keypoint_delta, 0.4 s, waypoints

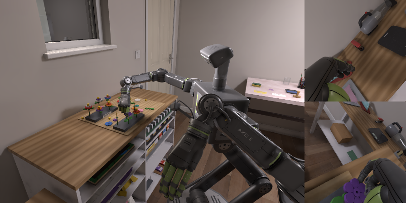R -154 543 1031, 1 100 -2, 2 -2 -100, 26, tips 16 19 107, 16 74 108, 6 45 63, -10 43 55, -22 42 51. L 76 401 380, 0 100 0, 70 0 71, 96, tips 15 12 123, 21 -106 124, 4 -106 125, -13 -107 122, -28 -104 102. Base. Camera 637, 0 40 92, 100 -1 0

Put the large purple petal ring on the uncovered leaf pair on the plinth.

R499505500501501484500501515t500505499i501494498m500499501r500500500l500500500 L500500500 B500500500
